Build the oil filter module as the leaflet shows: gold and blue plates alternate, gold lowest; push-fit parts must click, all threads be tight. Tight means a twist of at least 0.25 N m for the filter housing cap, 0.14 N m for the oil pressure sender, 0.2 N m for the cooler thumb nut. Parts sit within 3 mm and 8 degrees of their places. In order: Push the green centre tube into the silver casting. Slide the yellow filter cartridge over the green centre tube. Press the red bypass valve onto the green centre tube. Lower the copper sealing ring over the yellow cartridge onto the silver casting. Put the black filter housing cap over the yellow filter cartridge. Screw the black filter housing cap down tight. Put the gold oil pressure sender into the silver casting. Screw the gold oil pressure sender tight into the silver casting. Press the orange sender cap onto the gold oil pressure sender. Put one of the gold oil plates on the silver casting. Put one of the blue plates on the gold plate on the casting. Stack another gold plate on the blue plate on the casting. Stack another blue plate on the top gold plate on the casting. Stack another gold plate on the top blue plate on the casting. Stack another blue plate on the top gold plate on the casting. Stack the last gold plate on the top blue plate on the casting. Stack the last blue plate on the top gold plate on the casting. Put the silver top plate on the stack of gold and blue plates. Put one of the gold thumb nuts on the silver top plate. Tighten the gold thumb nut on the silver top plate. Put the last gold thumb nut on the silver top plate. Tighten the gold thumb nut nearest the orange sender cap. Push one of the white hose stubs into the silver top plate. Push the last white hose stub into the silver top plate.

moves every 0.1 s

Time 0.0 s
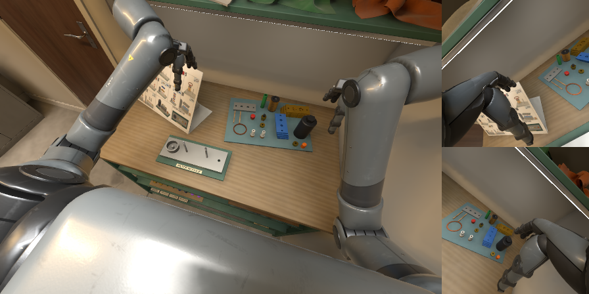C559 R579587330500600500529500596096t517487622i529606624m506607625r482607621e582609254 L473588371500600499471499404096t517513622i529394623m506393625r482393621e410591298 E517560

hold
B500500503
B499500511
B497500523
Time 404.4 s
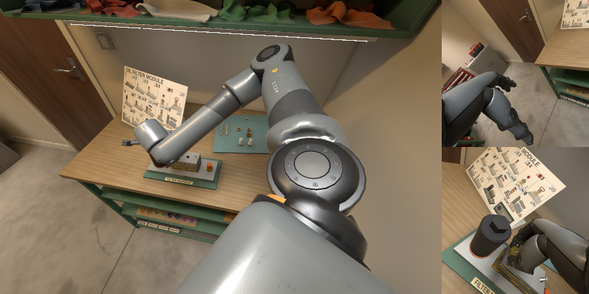C548 R452626359499600500517500599015t517530623i525562624m506562623r487540563e531542351 L365592263501600500574499433096t517513622i529394623m506393625r482393621e404595175 E452548

R500499502500554499500t504527489i499487495m500488495
R500499502500550499500t503526489m500489495r500500497e465511496
R500499501500532499500t503524491i499488496
R500499501501512500500t503522492i499489496m500491496r500501497
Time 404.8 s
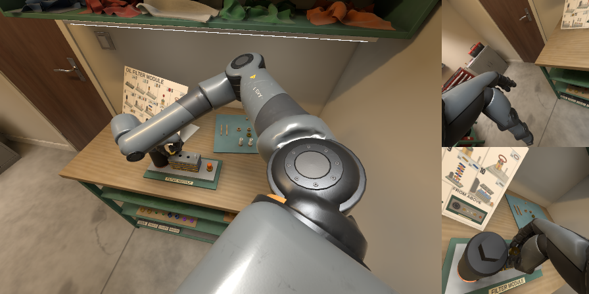C548 R453626359500600500575500567015t517530623i525562624m506563624r487540559e518547349 L365592263501600500574499433096t517513622i529394623m506393625r482393621e405595175 E452548

Rt503521492i499490496
R501499500500500500500t503520493
Rm500492496r500501499
R500499501t502515496i499493498m500494498
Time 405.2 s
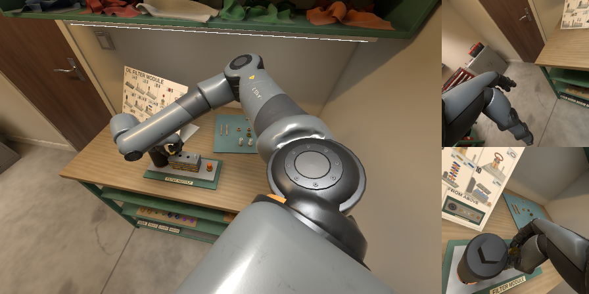C548 R452626359500600500576500565016t517530623i525562624m506563623r487542557e517547349 L365592263501600500574499433096t517513622i529394623m506393625r482393621e405595175 E452548

R500499501500499500500t500505499i500497500m500498500
R500499501500494500500t500499500i500501500m500501500r500499501
R500500501500475501500i500501500
R500500500500456501500t500499500i500502500m500502500
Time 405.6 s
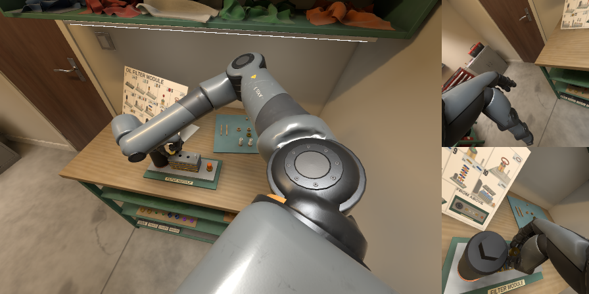C548 R452626359500600500564500577020t517528623i525563624m506565624r487541558e520546350 L365592263501600500574499433096t517513622i529394623m506393625r482393621e405595175 E452548

R500500499500447500500t500499500i500502500m500501500e538487503
R501500498500444500500
R501500497500444500500t500500499
R502501498500448501500e544488494
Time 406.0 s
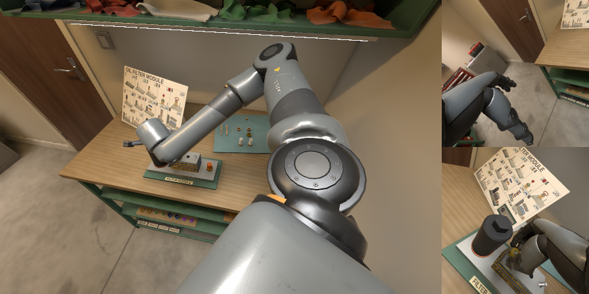C548 R452625359501600500488500599023t517526623i525565624m506566624r487541558e537541350 L365592263501600500574499433096t517513622i529394623m506393625r482393621e404595176 E452548

R501500499500467501500
hold
Rt499500500
R500501500499500500500
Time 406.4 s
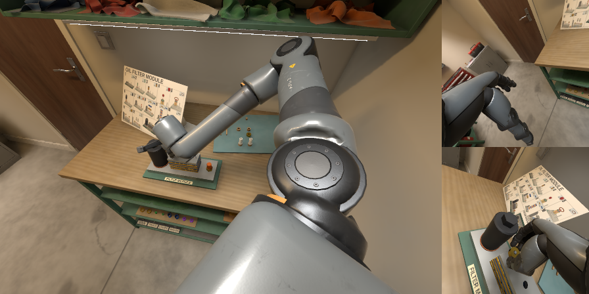C548 R452625358500600501460499592022t517527622i525565624m506566624r487541558e544538349 L365592263501600500574499433096t517513622i529394623m506393625r482393621e404595175 E452548

hold
R501500500
Rt500500501m500498500r500499509
R500500500500502500500t500502501i500497500m500496500
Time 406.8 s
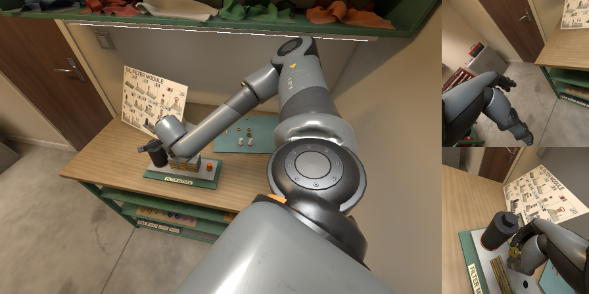C548 R452625358500600500460500592023t516526623i525565624m506565624r487540560e544538349 L365592263501600500574499433096t517513622i529394623m506393625r482393621e404595175 E452548

R499500500500503500500t500503501i500497501m500496501
R499500500500503500500t500504500m500500501
R500500500500507500500t501507498i500499499m500498498
R500500500500525500500t503521493i499492496m500490495r500500498
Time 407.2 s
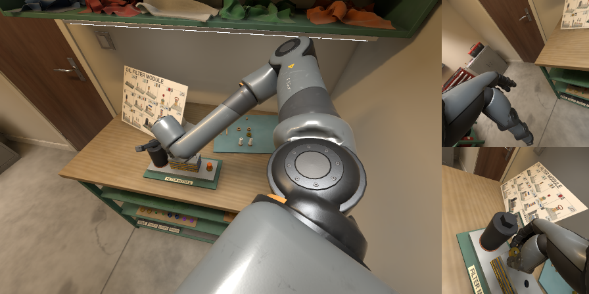C548 R452625358500600500466500594019t516528623i525563625m506564625r487540567e543539349 L365592263501600500574499433096t517513622i529394623m506393625r482393621e404595175 E452548

R500500501500543500500t503527490i499489495m500487493r500500497
R499500502500552500500t503522492i499491497m500488495r500500497e455510503
R499499502501555499500t503526490i499489496m500487494r500500497
R500499502501555499500t504529488i499488496m500485494r500500497
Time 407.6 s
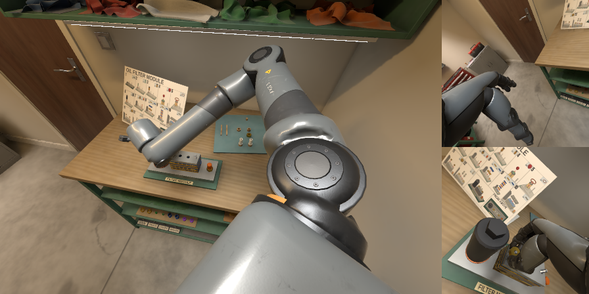C548 R452626359499600500536500593015t516530623i525561623m506563624r487540563e527544351 L365592263501600500574499433096t517513622i529394623m506393625r482393621e405595175 E452548

R500499502500551499500t504530487r500500497e466513496
R500499501500532499500t504529488r500500497
R501499501500512499500t504527489i499489496r500500497
Rt504524491i499490497m500486494r500501497
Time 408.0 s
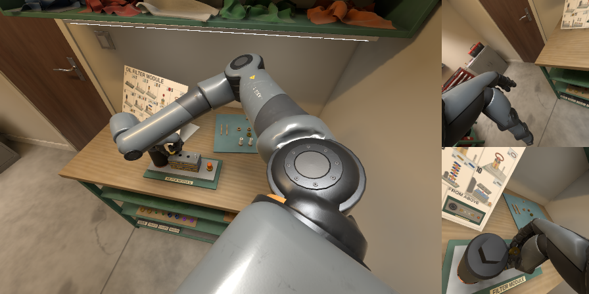C548 R453625359500600500576500565015t516531623i525561624m506563624r487540559e518547349 L365592263501600500574499433096t517513622i529394623m506393625r482393621e404595175 E452548

R500499500t504520494i499492498m500488495
Rt503521493i499492497r500501499
Rt502515495i500494498m500491496
R500500501500499501500t500505498i500498499m500497499
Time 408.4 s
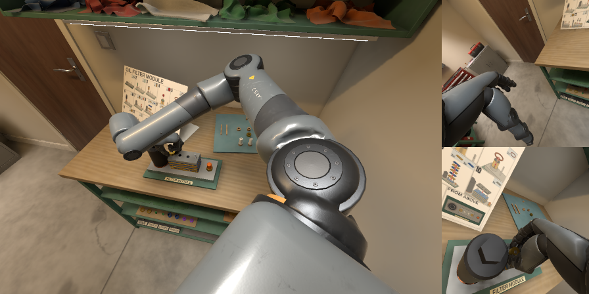C548 R452625359501600500576500565016t517530623i525562624m506563624r487541557e517547349 L365592263501600500574499433096t517513622i529394623m506393625r482393621e404595175 E452548

R500500501500494501500t500499500i500501500m500501500
R500500500500475500500t500499500i500501500
R500500500500455500500t500499500i500502500m500502500e527487503
R500500499500447500500t500499500i500502500m500502500
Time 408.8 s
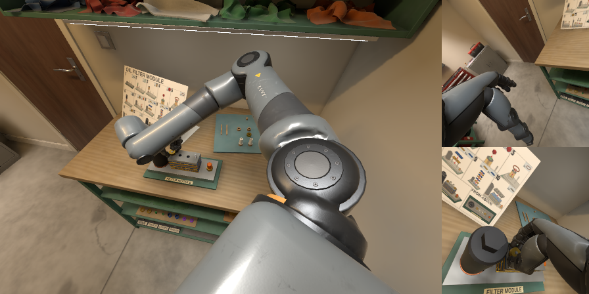C548 R452626359500600500548500588020t517527623i525563624m506565624r487541557e524544350 L365592263501600500574499433096t517513622i529394623m506393625r482393621e405595175 E452548

R501500497500445501500t499499500i500502500m500503500
R502500497500444501500m500501500e547489497
R502500498500447501500
R501500499500466500500t500499500r500499501
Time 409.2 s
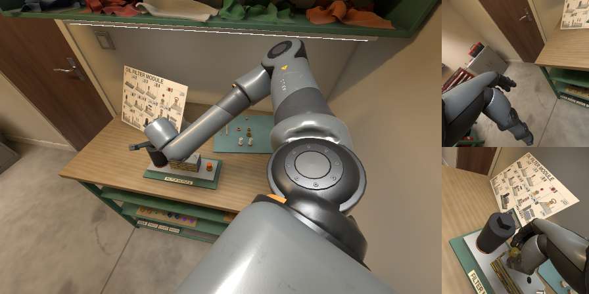C548 R452625358500600500470500595023t516526623i525565624m506567624r487541557e541540350 L365592263501600500574499433096t517513622i529394623m506393625r482393621e404595175 E452548

hold
Ri500501500r500499502
Ri500502500r500500505
Rm500501500r500499506
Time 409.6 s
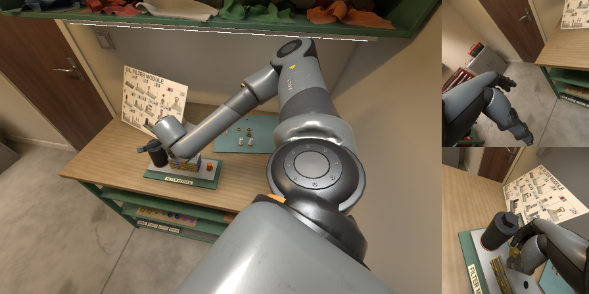C548 R452625358500600500460500592024t516526623i525566624m506567624r487540560e545539349 L365592263501600500574499433096t517513622i529394623m506393625r482393621e404595175 E452548

Rr500500506
Rt501504500i500497500m500495500r500500504
R500500500500502500500i500497501m500495500
R499500500500503500500m500495500
